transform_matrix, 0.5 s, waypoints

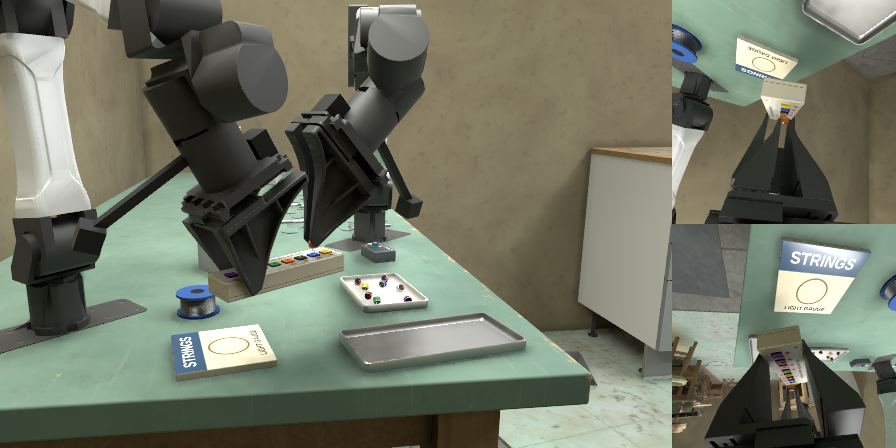R 320 -224 96, 10 48 -87, -98 18 -1, 40. L 341 -139 128, -18 -72 -67, 97 -25 0, 8. Camera 736 -546 258, -66 73 -20, 74 67 0
right matrix: -0.146 -0.984 0.099 0.320 -0.860 0.176 0.480 -0.224 -0.490 -0.015 -0.872 0.096; gripper: 0.040
left matrix: 0.167 0.969 -0.185 0.341 0.653 -0.249 -0.715 -0.139 -0.738 -0.001 -0.674 0.128; gripper: 0.008

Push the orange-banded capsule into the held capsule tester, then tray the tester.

right matrix: -0.146 -0.985 0.096 0.319 -0.860 0.174 0.479 -0.224 -0.488 -0.013 -0.873 0.095; gripper: 0.030
left matrix: 0.167 0.969 -0.185 0.339 0.653 -0.249 -0.715 -0.139 -0.738 -0.001 -0.674 0.128; gripper: 0.004
